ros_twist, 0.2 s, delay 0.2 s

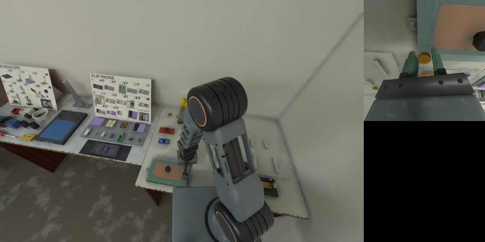R 321 128 860, -1 0 -100, -3 100 0, 32. Base. Camera 17 164 1583, 64 -2 -77, -4 -100 0

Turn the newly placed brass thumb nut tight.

twist: {linear: {x: 0.000, y: 0.002, z: -0.001}, angular: {x: 0.00, y: 0.02, z: 2.26}}
gripper: {position: 0.032}
cmd_vel: {linear: {x: 0.000, y: 0.000}, angular: {z: 0.00}}
